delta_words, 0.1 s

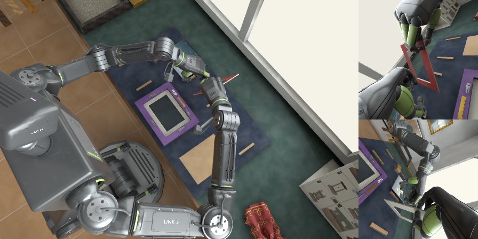R 118 865 404, 24 82 51, -54 -32 78, 0, tips 18 36 106, 20 50 105, 6 47 66, -10 41 57, -21 41 52. L 61 939 475, 9 99 -6, -100 9 3, 19, tips 16 -23 107, 17 -71 108, 6 -44 75, -10 -40 66, -22 -39 59. Base. Camera 1042, -1 95 31, 100 1 0

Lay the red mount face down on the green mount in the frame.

R right 0t502516490i503488492m500499499r500500500l500500500 L right 4 up 20 away 5 tipaway 2 cw 9t500500500i499500500m500500500r500500500l501501499 B500500500
